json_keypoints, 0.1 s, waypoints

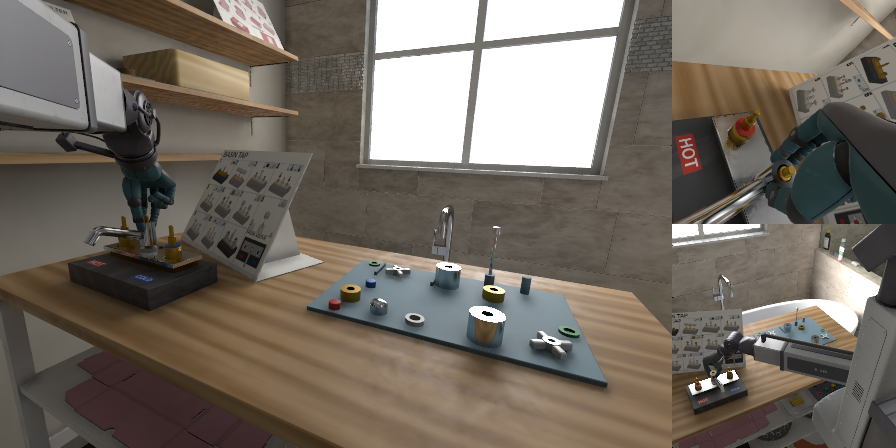R 503 508 121, -4 3 -100, 74 68 -1, 19, tips 13 29 122, 23 62 123, 5 66 123, -7 29 64, -17 31 57. Base. Camera 172 -153 273, 83 52 -22, 54 -84 3
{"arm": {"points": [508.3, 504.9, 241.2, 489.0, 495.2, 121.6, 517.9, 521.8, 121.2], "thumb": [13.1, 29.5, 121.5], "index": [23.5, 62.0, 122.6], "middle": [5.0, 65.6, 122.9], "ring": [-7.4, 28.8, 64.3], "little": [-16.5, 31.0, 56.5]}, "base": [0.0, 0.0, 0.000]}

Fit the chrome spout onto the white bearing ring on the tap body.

{"arm": {"points": [508.0, 504.9, 238.3, 493.9, 500.2, 118.6, 512.4, 517.1, 118.3], "thumb": [17.4, 58.2, 108.7], "index": [21.6, 47.6, 118.1], "middle": [5.9, 49.6, 115.8], "ring": [-7.7, 29.1, 62.8], "little": [-15.9, 31.2, 57.5]}, "base": [-0.2, -0.1, 0.000]}
